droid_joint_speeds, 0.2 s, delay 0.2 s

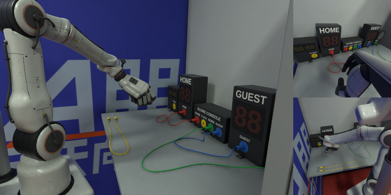R joints -30 -8 122 -63 58 112, 573 159 104, 39 28 -88, 50 -86 -6, 11, tips 24 43 154, 25 90 156, 9 61 105, -14 57 94, -30 55 85. Torso joints 359. Base. Camera -2 -652 363, 58 79 -22, 80 -59 0

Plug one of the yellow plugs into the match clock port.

[-0.37, -0.31, 0.55, -0.04, -0.57, -0.05, 0.92, 0.000, 0.000, 0.000, 0.000, 0.000, 0.000, 0.000, 0.000, 0.000, 0.000, 0.000, 0.000, 0.000, 0.000, 0.000, 0.000, 0.000, 0.000, 0.00]
